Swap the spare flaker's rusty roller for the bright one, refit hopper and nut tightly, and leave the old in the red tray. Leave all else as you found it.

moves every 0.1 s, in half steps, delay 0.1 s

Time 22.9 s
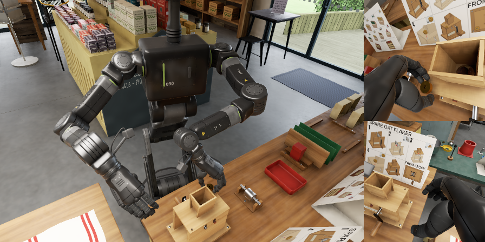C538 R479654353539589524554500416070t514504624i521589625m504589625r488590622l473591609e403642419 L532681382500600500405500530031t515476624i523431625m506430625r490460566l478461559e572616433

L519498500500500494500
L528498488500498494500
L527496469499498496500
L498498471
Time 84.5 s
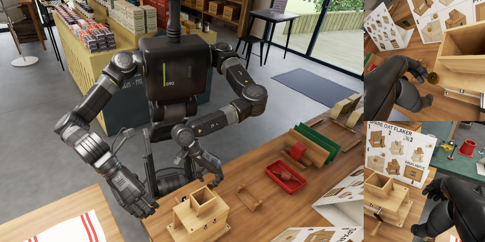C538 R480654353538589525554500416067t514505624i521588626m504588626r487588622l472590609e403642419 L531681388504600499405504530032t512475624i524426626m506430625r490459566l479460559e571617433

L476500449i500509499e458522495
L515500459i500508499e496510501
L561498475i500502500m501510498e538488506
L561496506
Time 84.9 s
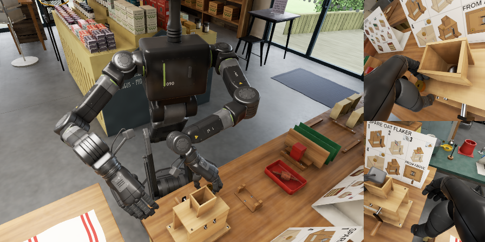C538 R479655353538589525554500416067t514505624i521588626m504588626r487588622l472590609e403642419 L529681379503600500405503530032t515476625i524432625m506426626r490459566l479460559e565619432

L527496535i500498501m500501500
L516498547
L521500548t492499499i500499500
L486500551t486498499m500499500e505504502
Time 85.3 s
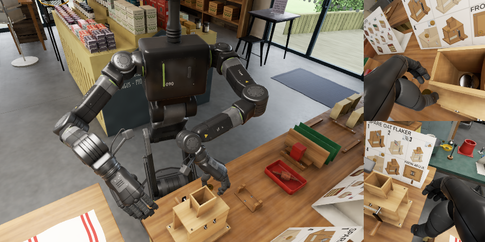C538 R479655353538589525554500416067t514505624i521588626m504588626r487588622l472590609e403642419 L536681381503600498405503530032t528478625i524430626m506431625r490459566l479460559e574617434

L446500553e464498489
L449498518t481492498
L471496472t497498500
L477500447t501500500i499506499
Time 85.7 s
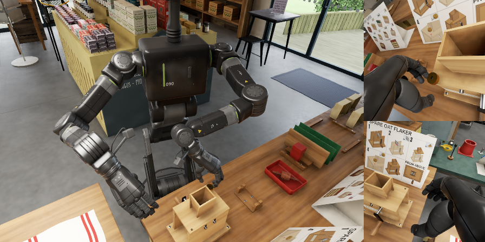C538 R480654354538589524554500416067t514505624i521588626m504588626r487588622l472590609e403642419 L531681388504600499405504529034t512476624i524424626m506430625r490459566l479460559e570617433

R499502496500500500500 L472500448t504501501i500508499
L497498480500502506500i500509499
L530498513501502508500i500503499m501509498
L538496523i500499500m500511498
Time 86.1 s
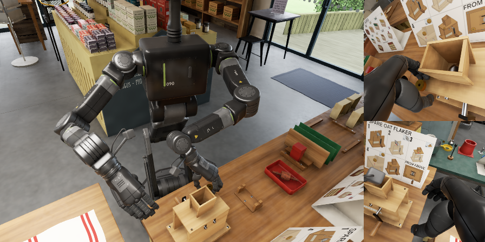C538 R479655353538589525554500416067t514505624i521588626m504588626r487588622l472590609e403642419 L528681380503600500405503530035t515476624i523431625m506422627r490459566l479460559e566617432

Lm500508498
Lm500501500
Lm500498500
R500498500 Lm500497501
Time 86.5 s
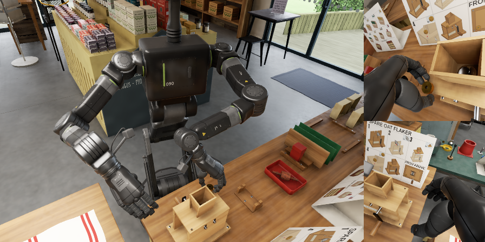C538 R479654353538589524554500416067t514505624i521588626m504588626r487588622l472590609e403642419 L533681383500600500405500530030t515476624i524431625m507433624r490459566l479460559e572617434

hold
Lt500497500i500502500m500502500
L504498505t500494500i500504500m500505500
Li500504500
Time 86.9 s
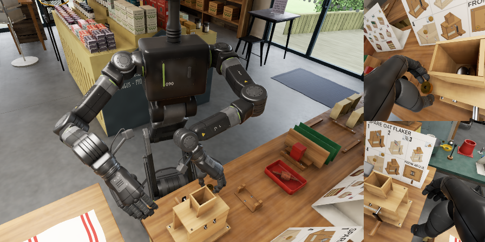C538 R479655353538589525554500416067t514505624i521588626m504588626r487588622l472590609e403642419 L532681382500600500405500530030t515476624i524431625m507431625r490459566l479460559e572617434

Lt500495500i500504500m500505500
Lt500500499i500504500
Lt501492498i500502500m500503499r500500499
Lt502478493i499508497m499509496r500500497l500500498
Lt504466487i498514495m499515493
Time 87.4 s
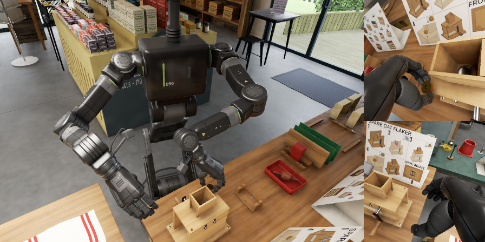C538 R479654353538589524554500416067t514505624i521588626m504588626r487588622l472590609e403642419 L533681383500600500405500530022t515473624i524436625m507436625r490459566l479460559e572617434

L501498502500502500500t504464484i498515494m499516492r500500497l500500497
L503498501501514502500i498516494m499517492r500500497
L505498502499528503500t504467486l501499498
L505498502498536501500t503468487i497515495m500516493r500500497l501499498
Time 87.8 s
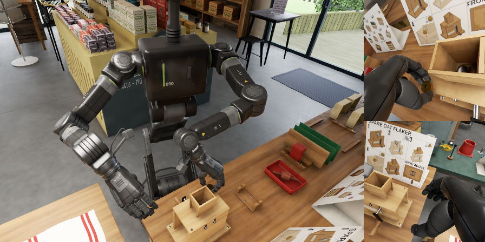C538 R479654353538589524554500416067t514505624i521588626m504588626r487588622l472590609e403642419 L532681383500600501406500533017t516469624i524437625m506437625r490459562l479460556e573617434

L503498501498538501500t501471488i497513495m501513494l500499498
L503498501500538500500t499473490i498511497m501510496r500500497l500500498
L502498499500536500500t497477492i499510497m500508497l500500498
L500498500500524500500t495479492i499509497m500507497r500499497l500499498
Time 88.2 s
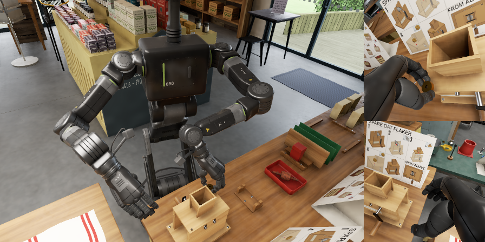C538 R479654353538589524554500416067t514505624i521588626m504588626r487588622l472590609e403642419 L533681383499600500417499555018t519470624i523437625m506439624r490459559l479459554e579616435

Lt494480493m500506497l500499498
Lt493482494i499508498m500506498
Lt494479493i499510497m500507497r500499499
Lt494475491i498511497m500509497
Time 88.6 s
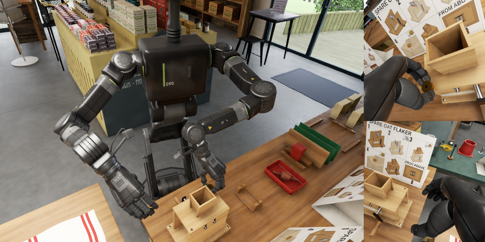C538 R479654353538589524554500416067t514505624i521588626m504588626r487588622l472590609e403642419 L533681383500600501423499563018t519470624i524436625m506438624r490459557l478459551e581615436

Lt497487496i499506498m500505498
Lt501500500i499500500m500500499r500501500
Lt500501500i500499500m500499500
Lt500502500i500498500m500498500
Lt499501500i501497500m500498500
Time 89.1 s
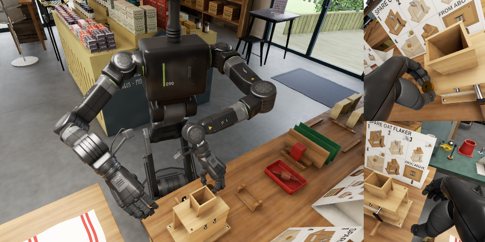C538 R479654353538589524554500416067t514505624i521588626m504588626r487588622l472590609e403642419 L533681383500600501423499563022t520473625i523435625m506437625r490459556l478459551e581615436

Lt499502500i500497500m500497500
Lt498508500i500491500m500490500r500501502l500500502
Lt497513499i500487500m500485500r500501506l500501503
Lt497511499i500490500r500501505l501502506
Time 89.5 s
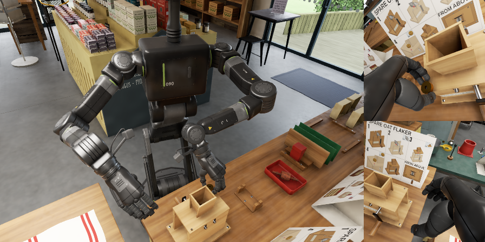C538 R479654353538589524554500416067t514505624i521588626m504588626r487588622l472590609e403642419 L533681383500600501423499564028t519475625i523431625m506433625r490459557l478459551e581615436

Lt497506500m501493500
Lr500500502l500500503
Lr500500502l500500502
Ll500500502
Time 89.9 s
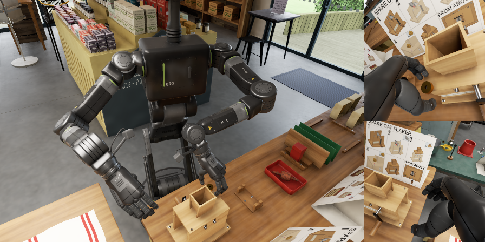C538 R479654353538589524554500416067t514505624i521588626m504588626r487588622l472590609e403642419 L533681383500600501423499564050t515486624i523421625m507421625r491460563l479460557e581615436

L503496501r500500502
L503488501
L501474504r500500502
L505460507498502501500
L510450511494502502500
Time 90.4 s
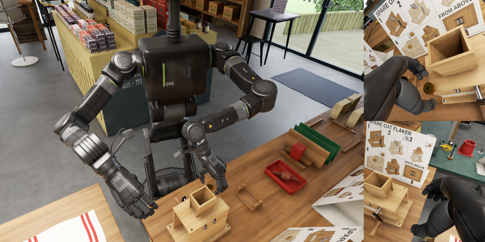C538 R479654353538589525554500416067t514505624i521588626m504588626r487588622l472590609e403642419 L533677383499600500423499564050t515486625i523421625m507421625r491460565l479460559e582613436

L526442519488502502500
L538436531482504502500e560460528
L550436540478506503500
L554438545474508505500
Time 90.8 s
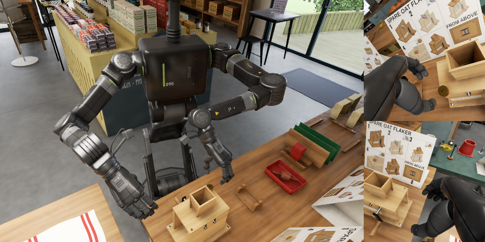C538 R479655353538589525554500416067t514505624i521588626m504588626r487588622l472590609e403642419 L538667386498600491425504566050t515486625i523421625m507421625r491460566l479460559e589608439

L547446539479508505500
L535460528484504503500
L520478516490502501500
L509490507
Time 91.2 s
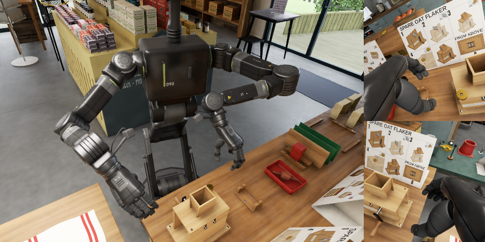C538 R479654353538589524554500416067t514505624i521588626m504588626r487588622l472590609e403642418 L546658392494597478427511567050t515486625i523421625m507421625r491460566l479460559e603603448

hold
hold
hold
hold
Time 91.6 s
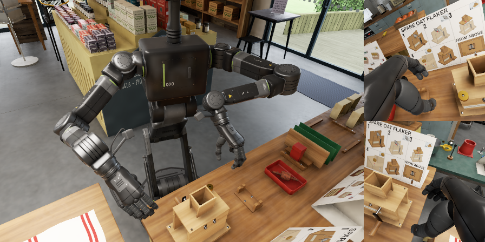C538 R479654353538589525554500416067t514505624i521588626m504588626r487588622l472590609e403642418 L547657393494597476427512568050t515486625i523421625m507421625r491460566l479460559e604603449

hold
hold
hold
hold
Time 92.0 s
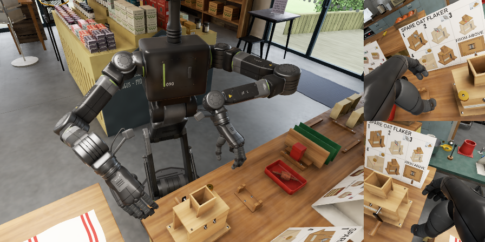C538 R479654353538589524554500416067t514505624i521588626m504588626r487588622l472590609e403642418 L547657393494597476427512568050t515486625i523421625m507421625r491460566l479460559e604603449

hold
hold
hold
hold
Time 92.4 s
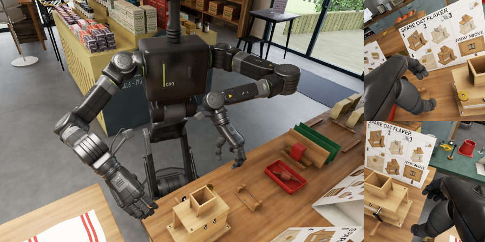C538 R479654353538589524554500416067t514505624i521588626m504588626r487588622l472590609e403642419 L547657393494597476427512568050t515486625i523421625m507421625r491460566l479460559e604603449

done
